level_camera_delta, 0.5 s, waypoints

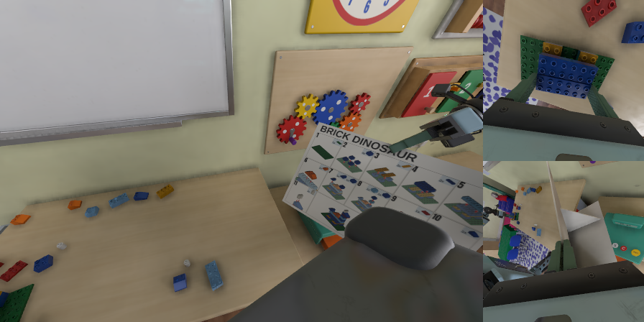R 399 245 340, -72 68 10, 56 50 67, 3. L -651 510 25, 1 100 -1, 90 0 44, 94. Base. Camera 565, 0 65 76, 100 0 0

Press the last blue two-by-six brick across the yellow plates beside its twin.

R499500500499500500497 L500510499500500500490 B500500500
